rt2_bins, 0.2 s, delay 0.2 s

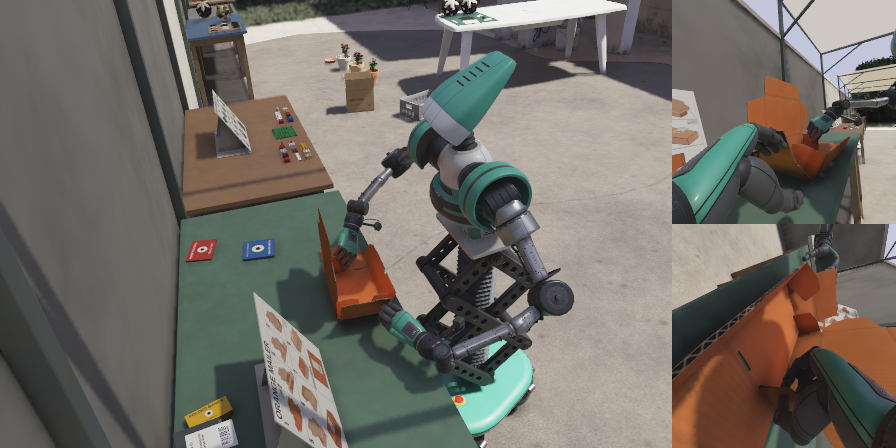R 442 -116 32, 60 -1 -80, 5 100 2, 0, tips 16 34 107, 20 48 106, 6 45 63, -10 43 56, -22 42 50. L 344 235 71, -4 -86 -52, -61 43 -66, 65, tips 15 -10 125, 21 -89 126, 4 -91 125, -12 -92 122, -27 -92 108. Base. Camera 722 1332 1122, -16 -83 -53, -97 24 -8

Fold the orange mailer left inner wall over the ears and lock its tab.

0 128 128 128 128 128 128 255 128 128 128 128 128 128 128 128 128 128 128 128 128 128 128 127 106 131 113 128 128 62 128 140 129 128 121 128 128 125 128 128 128 128 128 128 128 128 128 128
